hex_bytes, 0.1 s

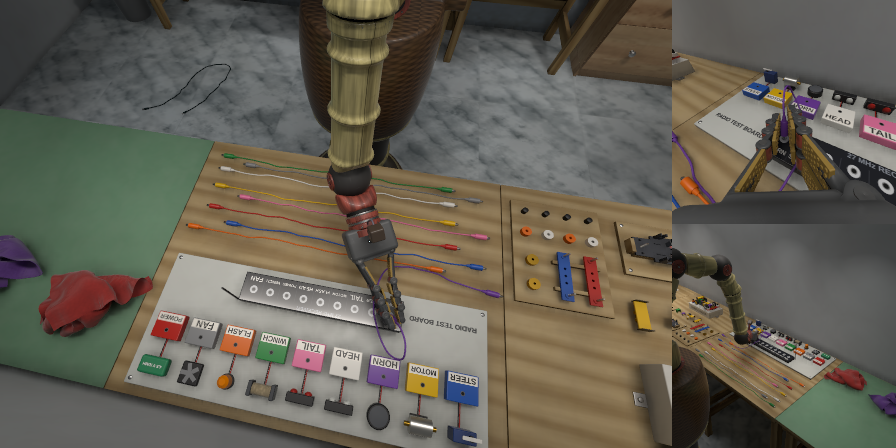R 100 613 92, 30 41 -86, -94 -1 -33, 11. Base. Camera 680, -1 91 42, 100 1 0

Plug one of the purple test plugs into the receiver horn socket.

7EF7FF7DF7FA8007F3FFF800800800
